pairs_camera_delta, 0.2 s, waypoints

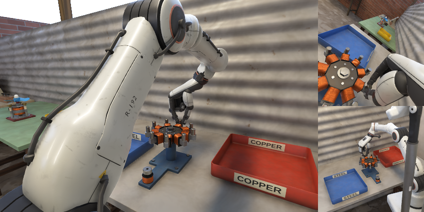R 98 63 798, 3 97 24, -84 -10 53, 0, tips 21 51 176, 23 82 177, 9 62 98, -14 57 88, -30 57 79. Base. Camera 414, -3 -97 -24

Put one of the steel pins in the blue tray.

position x=+0 y=-1 z=+0 thumb thumb_x=+2 thumb_y=+20 thumb_z=-7 index index_x=+3 index_y=-18 index_z=-6 middle middle_x=+0 middle_y=+0 middle_z=-4 ring ring_x=+0 ring_y=+1 ring_z=-4 little little_x=+0 little_y=+1 little_z=-3 | base forward=+0 left=+0 turn_left=+0.0
